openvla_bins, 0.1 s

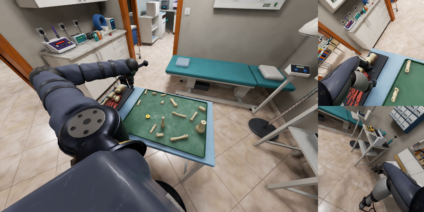R 570 389 58, 0 67 74, 87 -37 33, 96, tips 15 -12 123, 21 106 124, 4 106 125, -13 107 122, -28 104 102. L -197 -136 732, 0 66 75, 67 56 -49, 18, tips 15 -31 124, 23 -63 126, 7 -63 125, -10 -40 65, -21 -39 59. Base. Head 51 48. Camera 590, 0 -67 -74

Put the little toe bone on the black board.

128 128 128 128 128 128 255 128 128 128 128 128 128 128 128 128 128 128 128 128 128 128 148 127 134 129 136 137 46 128 128 128 128 128 128 128 128 128 128 128 128 128 128 128 128 128 128 128 128
